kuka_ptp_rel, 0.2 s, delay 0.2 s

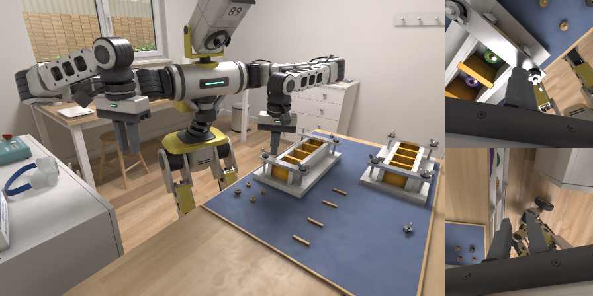R joints 121 81 -98 119 -74 107 92, 330 -350 201, 0 0 -100, -78 -62 0, 22. L joints 100 30 -94 113 -82 87 40, 372 71 109, -1 0 -100, -68 -74 0, 0. Torso joints 371. Base. Camera 904 -432 452, -78 46 -42, 50 86 1

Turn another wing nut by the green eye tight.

L: PTP_REL {A1 0.15, A2 -2.80, A3 0.18, A4 0.76, A5 0.33, A6 -0.20, A7 5.72}
